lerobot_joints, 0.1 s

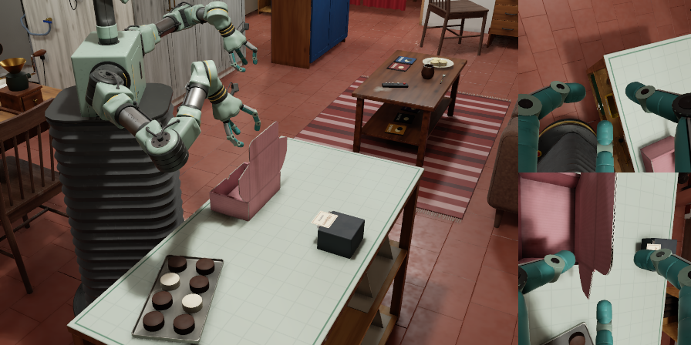R joints 71 56 -50 134 115 -120 164, 459 -236 313, 47 14 -87, 56 -81 17, 67, tips 0 -41 146, 36 20 147, -36 20 147. L joints 93 66 -75 128 -146 119 5, 472 347 333, 45 13 -88, 88 -25 41, 45, tips 0 32 146, 26 -15 146, -26 -15 146. Torso joints 413. Base. Camera 476 -1827 1097, 1 86 -50, 100 -2 -1
{"right_j1.pos": 70.8, "right_j2.pos": 56.3, "right_j3.pos": -50.4, "right_j4.pos": 134.4, "right_j5.pos": 114.9, "right_j6.pos": -120.3, "right_j7.pos": 163.7, "right_grip.pos": 47, "right_thumb_x.pos": 0.0, "right_thumb_y.pos": -41.2, "right_thumb_z.pos": 146.2, "right_index_x.pos": 36.0, "right_index_y.pos": 20.3, "right_index_z.pos": 146.5, "right_middle_x.pos": -36.0, "right_middle_y.pos": 20.3, "right_middle_z.pos": 146.5, "left_j1.pos": 93.1, "left_j2.pos": 66.4, "left_j3.pos": -75.2, "left_j4.pos": 127.6, "left_j5.pos": -146.2, "left_j6.pos": 119.2, "left_j7.pos": 4.6, "left_grip.pos": 32, "left_thumb_x.pos": 0.0, "left_thumb_y.pos": 32.3, "left_thumb_z.pos": 146.5, "left_index_x.pos": 25.9, "left_index_y.pos": -15.1, "left_index_z.pos": 146.0, "left_middle_x.pos": -25.9, "left_middle_y.pos": -14.6, "left_middle_z.pos": 146.0, "t1.pos": 413.4, "forward.pos": 0.0, "left.pos": 0.0, "turn_left.pos": 0.0}

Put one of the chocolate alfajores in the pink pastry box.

{"right_j1.pos": 65.6, "right_j2.pos": 62.5, "right_j3.pos": -51.2, "right_j4.pos": 134.8, "right_j5.pos": 113.3, "right_j6.pos": -124.1, "right_j7.pos": 153.7, "right_grip.pos": 48, "right_thumb_x.pos": 0.0, "right_thumb_y.pos": -41.6, "right_thumb_z.pos": 146.3, "right_index_x.pos": 36.8, "right_index_y.pos": 20.6, "right_index_z.pos": 146.6, "right_middle_x.pos": -36.8, "right_middle_y.pos": 20.6, "right_middle_z.pos": 146.6, "left_j1.pos": 93.2, "left_j2.pos": 66.4, "left_j3.pos": -75.2, "left_j4.pos": 127.5, "left_j5.pos": -146.2, "left_j6.pos": 119.3, "left_j7.pos": 4.5, "left_grip.pos": 35, "left_thumb_x.pos": 0.0, "left_thumb_y.pos": 32.9, "left_thumb_z.pos": 146.9, "left_index_x.pos": 28.9, "left_index_y.pos": -16.9, "left_index_z.pos": 146.7, "left_middle_x.pos": -28.9, "left_middle_y.pos": -16.1, "left_middle_z.pos": 146.7, "t1.pos": 413.0, "forward.pos": 0.2, "left.pos": 0.0, "turn_left.pos": 0.0}
